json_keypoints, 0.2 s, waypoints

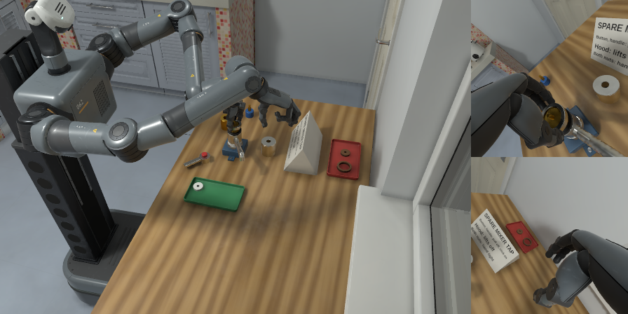R 724 15 292, 2 -3 -100, 94 34 1, 60, tips 17 8 123, 27 85 124, 6 85 125, -13 40 67. L 549 175 136, -1 -5 -100, -15 -99 5, 45, tips 16 -12 123, 26 -74 125, 6 -74 125, -13 -42 57. Base. Camera 840 -940 1077, -18 69 -70, 98 22 -4
{"right": {"points": [721.2, 18.1, 411.7, 686.5, 1.3, 291.2, 761.9, 28.4, 292.3], "thumb": [17.1, 8.4, 123.2], "index": [27.0, 84.9, 124.5], "middle": [5.6, 85.1, 124.5], "ring": [-13.1, 40.3, 66.8]}, "left": {"points": [550.2, 180.6, 255.8, 544.1, 142.4, 137.6, 553.9, 206.6, 134.3], "thumb": [16.3, -12.5, 123.5], "index": [26.0, -74.4, 125.0], "middle": [5.6, -73.9, 124.9], "ring": [-13.5, -42.0, 57.1]}, "base": [0.0, 0.0, 0.000]}

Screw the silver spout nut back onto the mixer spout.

{"right": {"points": [721.4, 18.8, 411.7, 686.4, 1.0, 291.4, 761.7, 28.1, 292.2], "thumb": [16.9, 8.1, 122.9], "index": [27.1, 84.7, 124.5], "middle": [5.6, 85.0, 124.5], "ring": [-13.3, 40.6, 65.9]}, "left": {"points": [548.4, 174.2, 246.5, 544.2, 149.5, 126.4, 552.7, 199.4, 126.5], "thumb": [17.6, -30.0, 121.4], "index": [25.0, -65.5, 123.6], "middle": [5.6, -64.9, 122.6], "ring": [-13.2, -41.2, 57.5]}}
